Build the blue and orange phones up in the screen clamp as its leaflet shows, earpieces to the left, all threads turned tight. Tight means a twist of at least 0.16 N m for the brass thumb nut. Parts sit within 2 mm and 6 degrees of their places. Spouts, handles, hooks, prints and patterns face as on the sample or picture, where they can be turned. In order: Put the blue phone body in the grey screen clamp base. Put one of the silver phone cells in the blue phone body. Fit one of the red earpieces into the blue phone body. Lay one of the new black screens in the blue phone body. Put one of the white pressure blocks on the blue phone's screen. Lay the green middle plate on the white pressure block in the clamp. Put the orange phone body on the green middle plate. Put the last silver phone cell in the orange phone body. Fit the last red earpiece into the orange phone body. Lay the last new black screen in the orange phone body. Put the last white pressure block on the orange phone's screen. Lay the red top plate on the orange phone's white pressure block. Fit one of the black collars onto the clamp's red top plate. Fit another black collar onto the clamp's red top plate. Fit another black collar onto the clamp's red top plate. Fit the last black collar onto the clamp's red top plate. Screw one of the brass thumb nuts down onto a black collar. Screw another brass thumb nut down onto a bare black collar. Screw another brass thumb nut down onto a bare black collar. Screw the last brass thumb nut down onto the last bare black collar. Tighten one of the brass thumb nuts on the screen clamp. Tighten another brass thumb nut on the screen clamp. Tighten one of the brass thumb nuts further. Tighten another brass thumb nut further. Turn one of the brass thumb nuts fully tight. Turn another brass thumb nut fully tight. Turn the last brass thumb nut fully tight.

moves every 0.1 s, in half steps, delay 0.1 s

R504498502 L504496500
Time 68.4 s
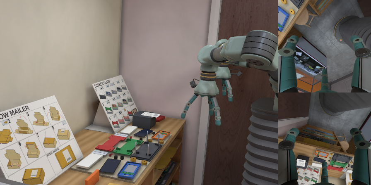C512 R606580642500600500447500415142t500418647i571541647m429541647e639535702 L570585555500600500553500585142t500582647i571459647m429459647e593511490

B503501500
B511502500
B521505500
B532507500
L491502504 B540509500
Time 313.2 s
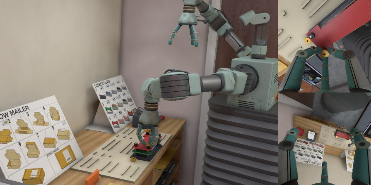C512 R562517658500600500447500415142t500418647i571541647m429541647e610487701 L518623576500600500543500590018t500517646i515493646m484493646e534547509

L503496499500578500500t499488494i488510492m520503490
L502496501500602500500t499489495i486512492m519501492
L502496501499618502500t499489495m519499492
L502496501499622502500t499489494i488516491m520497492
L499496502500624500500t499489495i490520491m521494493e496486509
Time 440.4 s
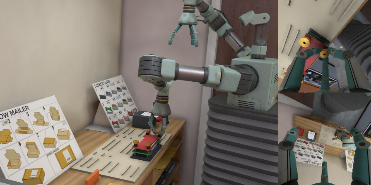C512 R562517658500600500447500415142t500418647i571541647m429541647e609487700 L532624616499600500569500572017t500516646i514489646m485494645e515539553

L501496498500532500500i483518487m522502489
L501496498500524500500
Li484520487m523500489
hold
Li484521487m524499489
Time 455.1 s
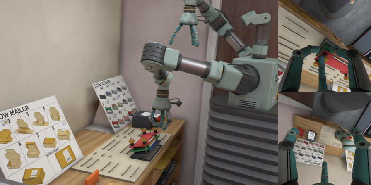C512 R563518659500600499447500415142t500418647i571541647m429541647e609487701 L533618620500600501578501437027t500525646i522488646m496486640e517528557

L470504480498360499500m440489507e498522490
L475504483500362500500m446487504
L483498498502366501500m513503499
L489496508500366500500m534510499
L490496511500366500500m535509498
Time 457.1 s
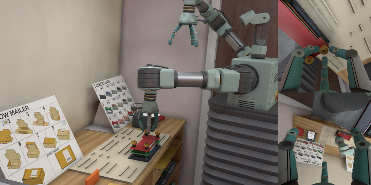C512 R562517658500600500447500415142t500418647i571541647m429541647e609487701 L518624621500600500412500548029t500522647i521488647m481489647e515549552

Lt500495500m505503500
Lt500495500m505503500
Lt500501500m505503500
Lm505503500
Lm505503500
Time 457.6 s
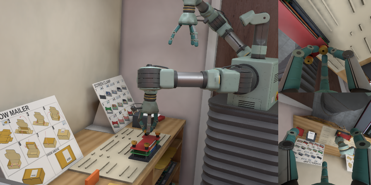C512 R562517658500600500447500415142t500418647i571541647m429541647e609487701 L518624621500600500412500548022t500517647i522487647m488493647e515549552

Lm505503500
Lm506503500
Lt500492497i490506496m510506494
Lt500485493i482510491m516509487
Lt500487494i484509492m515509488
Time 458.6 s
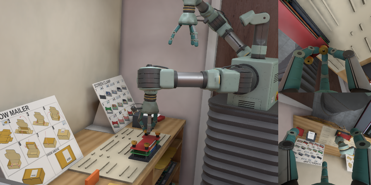C512 R562518658500600500447500415142t500418647i571541647m429541647e609487701 L519624621500600500412500548013t500516646i518488645m495497646e515549552

hold
Lm522511483
hold
L501494498500502500500
L501494498499514502500
L501494498499530502500i479517486m522510483
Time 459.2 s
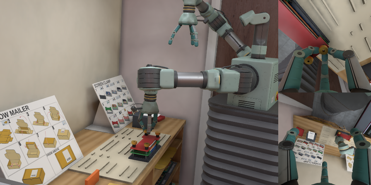C512 R562517658500600500447500415142t500418647i571541647m429541647e609487701 L519624621500600500413500549012t500516645i518487645m495498645e515549552

L501494498500540500500
L500494500500542500500i481519487m522509484
L500494500500528500500
Li481520486
hold
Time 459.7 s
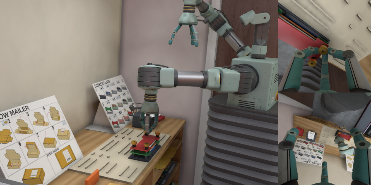C512 R562517658500600500447500415142t500418647i571541647m429541647e609487701 L519624621500600500428500569012t500515645i517486645m495498645e515548553

hold
L499494502499514502500i481522485m523509483
L498494504501528503500t499482490
L498494504502538501500t499482490i481523485m524508483
L497494505502538501500i481523484
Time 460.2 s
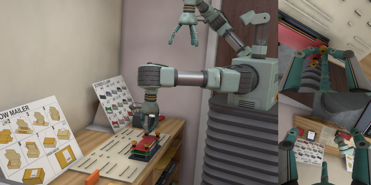C512 R562517658500600500447500415142t500418647i571541647m429541647e609487701 L519624620500600499436500577012t500515645i517486645m495498645e515547553

L497494505502526501500t499483490
hold
hold
Lt499484491i481525484
L496494507501502503500
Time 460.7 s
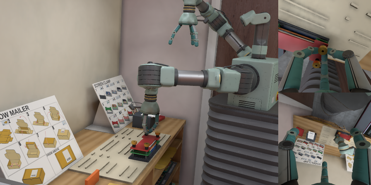C512 R562517657500600500447500415142t500418647i571541647m429541647e609487701 L519624620500600500447500585012t500514644i517486645m496497645e515547553

hold
L495494506t499487493i482517488m518507488
L494494504t500496498i494507497m506502496
L493494501t500501500i501500500m499500500
L495494497t500502500i502500500m499499499
L495494493t500504500i504500500m499499499
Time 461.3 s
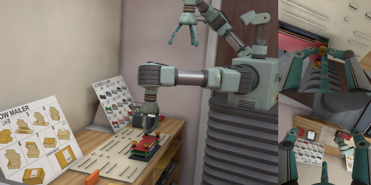C512 R562517658500600500447500415142t500418647i571541647m429541647e609487701 L519624620500600500448500585015t500515645i517484646m493495646e515546553

L497496492t500504500i504500500m499499499
L498496490500500500500t500510501i508499500m489493499
L500496491i506500500m487491498
L501496494i502502501m487492499
Lt500501501i498503501m494497501
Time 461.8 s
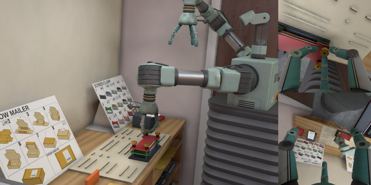C512 R562518658500600500447500415142t500418647i571541647m429541647e609487701 L517624619499600500448500585034t500525646i525483646m482489646e515546551

Li497503501m499500501
hold
hold
Lm501501500
L503498499
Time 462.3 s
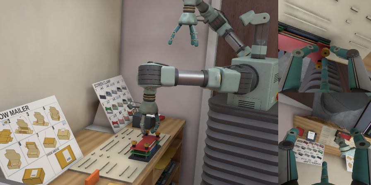C512 R562517658500600500447500415142t500418647i571541647m429541647e609487701 L517624618500600500448500585036t500526647i523487647m477487646e515546550

hold
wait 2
L501498503500480500500
L498498504500464500500t500496500i496503500m503502500
L499498502500468500500t500495500i495503500m504502500
Lt500495500i495503500m504502500
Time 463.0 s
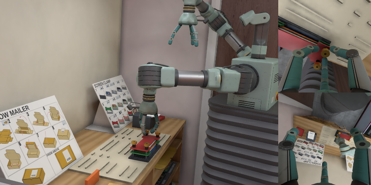C512 R562517658500600500447500415142t500418647i571541647m429541647e609487701 L517624618500600500439500579034t500525647i522487647m478487646e515547550

Lt500495500i495503499m504502500
L502496501t500495500i495503500m504502500
Lt500500499i495503500m504502500
Lt500501499i498501500m504502500
Lt500495498i495503497m504503498
Lt500486495i485508491m513508492
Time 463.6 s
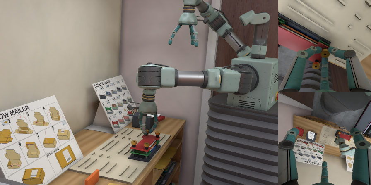C512 R562517658500600500447500415142t500418647i571541647m429541647e609487701 L516624618500600500434500575022t500520646i515491647m484491647e515547550

Lt500480491i477513485m521512486
Lt500485493i482511489m517510490
hold
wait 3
L504496500500508500500
L504496500500518500500
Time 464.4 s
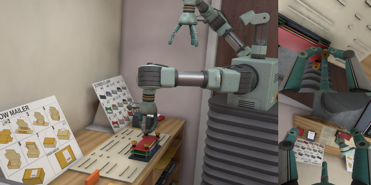C512 R562517658500600500447500415142t500418647i571541647m429541647e609487701 L516624618500600500434500575018t500517646i514492646m485491646e515547550

L504496500500532500500
L504496500500540500500
L506496501500538500500
L506496501500530500500
L506496501500518500500t500484492i482511489m519509489
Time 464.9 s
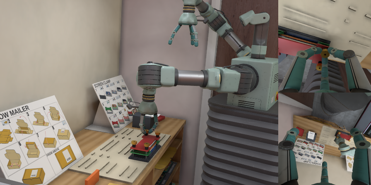C512 R561518658500600500447500415142t500418647i571541647m429541647e609487701 L516624619500600500455500589018t500518646i514491646m484492646e515546550

Lt500482491i480513487m522510487
Lt500480490i478514485m525511485
Lt500479489i477515484m526511484
Li478515484
L506496501498504499500t500480489
L507496499498512499500
L507496499498524499500
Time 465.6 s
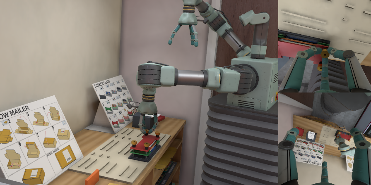C512 R561517658500600500447500415142t500418647i571541647m429541647e609487701 L516624619500600500460500592017t500517646i513491646m484492646e515546551

L507496499500530500500i478515485m526510485
L507496499500532500500
L507496499500522500500
Li481516486m528507484
hold
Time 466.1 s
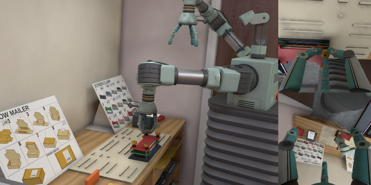C512 R561518658500600500447500415142t500418647i571541647m429541647e609487701 L516624619500600500477500597018t500517646i511490645m482493646e515545551

Lt499480489i482517486m530506483
hold
L509496500500504500500
L510496498500512500500i483517486m530505483
L510496498500520500500
L508496497498526499500
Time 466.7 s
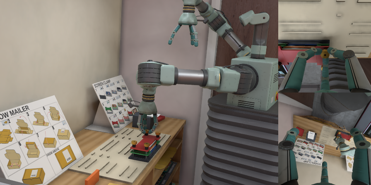C512 R561518658500600500447500415142t500418647i571541647m429541647e609487701 L516624619500600501483499599018t500517646i511490646m482493646e515544551

L506496496497528501500t499479489i481519486m530504483e499490511
L504496497
L504496497500510500500t499480489i480520485m528502485
hold
hold
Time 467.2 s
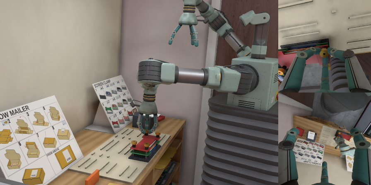C512 R562517658500600500447500415142t500418647i571541647m429541647e609487701 L517624619499600500498500600017t500516646i514489647m485494645e515543552

Lt499480489i480522484m528500485
Lt499480489i479523483
L500498496500508500500t499479488m529500484
L500498496500516500500t499479488
L498498495500522500500t499479488i479524483m530500484
L497498496500522500500t499479488i480524483m530499484
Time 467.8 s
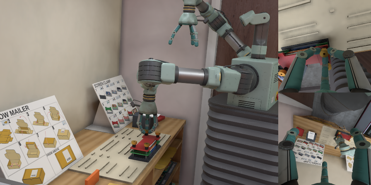C512 R562517658500600500447500415142t500418647i571541647m429541647e609487701 L517624619500600500504500600017t500516646i514488647m486494645e515543552

L497498496500516500500
Lt499479488i481526482
L499498497t499478487i481525482m521510486
Lt499477487i483522484m503521493
Lt499478488i480515486m499518496
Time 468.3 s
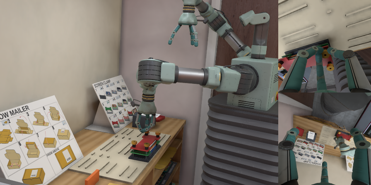C512 R561518658501600500447500415142t500418647i571541647m429541647e609487701 L516624619499600501513499599012t500515645i512502643m509489635e515542551

L509496491t500484492i483497493m495510502
L509492491t500489495i489493498m490506505
L508488493t500493497i495498499m494500505
L507484495t500498498i498499499m498502501
L506480496t500497498i499502499m503502498
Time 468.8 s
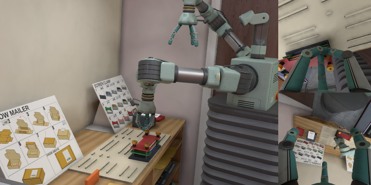C512 R562517658500600500447500415142t500418647i571541647m429541647e609487701 L515623619499600501513499599007t500513645i508508640m508493635e515542552

L506476496t500498498i500501499m502501498
L506478496t500499499i501499500m501500498
Lt500506500i507492502m490497503
Lt500509501i511487505m481492508
Lt500508501i512488505m478495509
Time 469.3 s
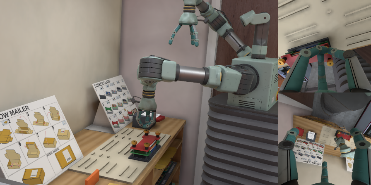C512 R562517657500600500447500415142t500418647i571541647m429541647e609487700 L516619618500600500512500599011t500518645i512505641m504491636e516540551

Lt500505501i507487504m481498508
Li503490503m487500505
L504496500i501493501m492500502
Lt500501500m496500501
hold
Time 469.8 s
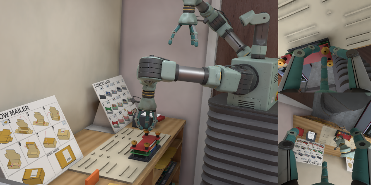C512 R562518658500600500447500415142t500418647i571541647m429541647e609487701 L516619619500600500512500599030t500524646i521489646m481488646e515540551

Li501499500m499500500
Lm499500500
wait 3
L504502500499488502500
L504508500499476502500
L506512501500468500500
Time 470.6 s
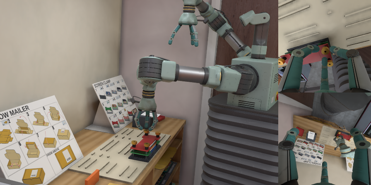C512 R562517658500600500447500415142t500418647i571541647m429541647e609487701 L516620619499600500508500600033t500525646i522488646m479488646e515540551

L506514501500468500500
L504514500500468500500
L504512500500468500500t500497500i497501500m503502500
L504508500500478500500t500496500i496502500m504502500
Lt500496500
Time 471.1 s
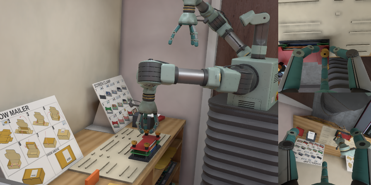C512 R562517658500600500447500415142t500418647i571541647m429541647e609487701 L516623619500600500483500599031t500523646i521488646m480489646e515543551

Lt500496500i496502500m504502500
Lt500496500i496502500m504502500
Lt500496500i496502500m504502500
Lt500501500i496502500m499500500
Lt500490495i487508493m514508492
Lt500479488i475515482m526516481
